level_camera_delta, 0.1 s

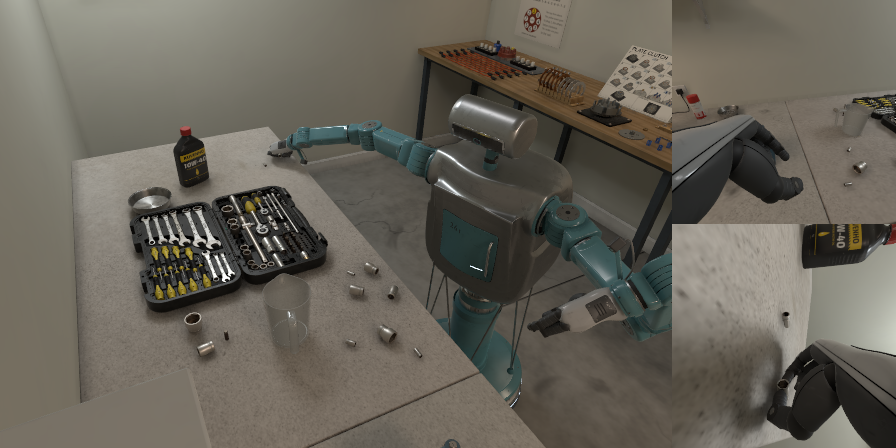R -236 952 1869, -7 71 70, -100 -7 -3, 4, tips 18 32 107, 18 59 108, 7 44 67. L 391 664 634, -36 79 50, 81 0 59, 17, tips 15 -24 124, 15 -70 126, 7 -43 74. Base. Camera 1807, 0 57 82, 100 -1 0

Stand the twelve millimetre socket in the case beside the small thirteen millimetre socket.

R500490499500500500498t499500499i501496498m500500500 L500500500500500500499t500500500i500501500m500500500 B500500500
